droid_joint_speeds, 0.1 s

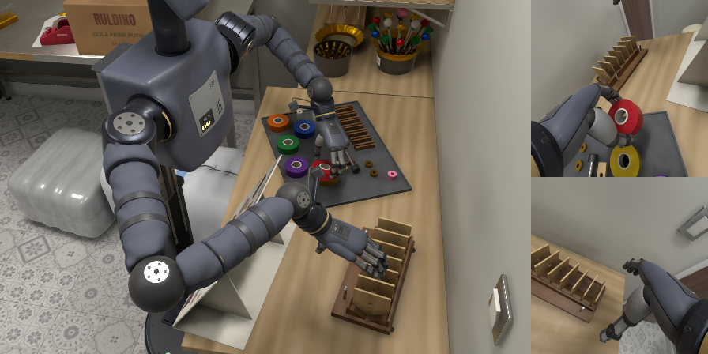R joints 75 51 -87 120 40 -66 75, 532 -138 239, 7 12 -99, 99 9 8, 96, tips 15 -25 116, 21 118 117, 4 119 118, -12 119 114, -28 113 96. L joints -26 65 -5 131 62 -41 4, 339 230 127, -7 -23 -97, -84 55 -7, 70, tips 15 -4 124, 23 -89 125, 6 -89 125, -9 -41 57, -21 -41 52. Torso joints 845. Base. Camera 698 -834 1170, -33 64 -69, 90 43 -4

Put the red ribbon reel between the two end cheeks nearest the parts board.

[0.03, -0.50, 0.00, 0.07, -0.32, -0.07, 0.56, 0.00, 0.000, 0.000, 0.000, 0.000, 0.000, 0.000, 0.000, 0.000, 0.000, 0.000, 0.000, 0.000, 0.000, 0.000, 0.000, -0.04, -0.12, 0.52, -0.10, 0.29, -0.09, 0.77, 0.42, 0.000, 0.000, 0.000, 0.000, 0.000, 0.000, 0.000, 0.000, 0.000, 0.000, 0.000, 0.000, 0.000, 0.000, 0.000, 0.005, 0.000, 0.000, 0.00]
